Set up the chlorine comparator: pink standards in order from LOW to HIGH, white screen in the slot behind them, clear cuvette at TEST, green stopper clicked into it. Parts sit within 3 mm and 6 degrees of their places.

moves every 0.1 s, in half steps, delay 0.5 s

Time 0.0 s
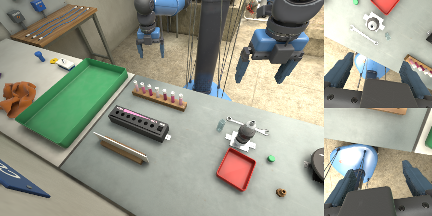C553 R479616422500600500401500510094e519579488 L561580335500600500401500510094e592546404

hold
B501500499
B504501496
L500500500 B509502492
B514503488
B518503484
B521504480
B524504477
B527505474
B530505472
B532505470
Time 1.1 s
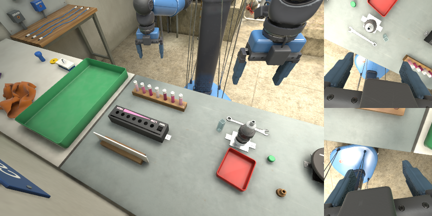C553 R477616421500600500401500513094e519579484 L557580331500600500401500513094e589546397

B534506468
B535506467
B536506466
B536506466
B536506467
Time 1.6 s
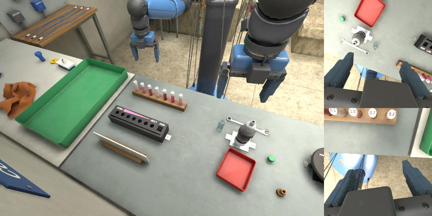C553 R471616415500600500403500523094e519579473 L542580318500600500403500523094e580546380

B534506468
B533505469
B531505470
B529505473
B525505476
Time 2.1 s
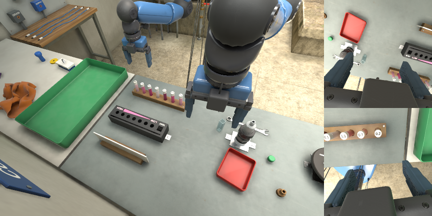C553 R463616408500600500406500535094e518579460 L520580302500600500406500535094e566546359

B522504479
B518503482
B515503486
B511502490
B506501494
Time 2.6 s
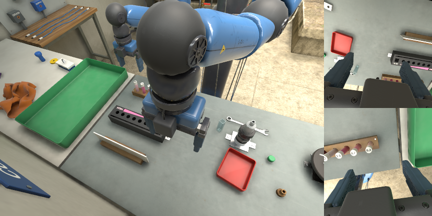C553 R454616403500600500411500545094e515579449 L499580291500600500411500545094e552546344

hold
hold
R504498501 L505498504499498502460
R515498489500496500500 L515508506496492505460
R532500473500492500500 L529524508494482508460
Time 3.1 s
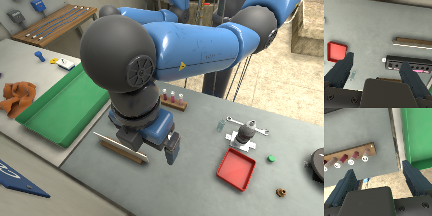C553 R450616401500600500414500550094e513579444 L488580287500600500414500550094e545546337

R551502458500488500500 L545538513489470515500
R566500447500484500500 L561548517489462519500
R573498440500482500500 L571552522489456519500
R577500438498482499500 L574552524491454516500
R572500441498482499500 L573554526497456510469
